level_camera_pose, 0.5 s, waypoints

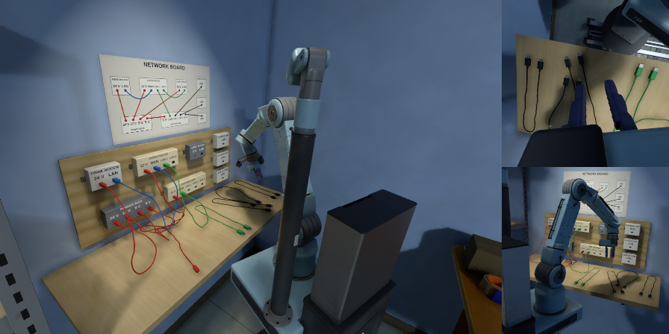R 73 440 1036, 41 91 -9, -21 0 -98, 26. Base. Camera 1496, 2 36 93, 100 -6 0
R518610509541591491479500402026 B500500500

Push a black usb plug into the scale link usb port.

R514646526533591474440499420026
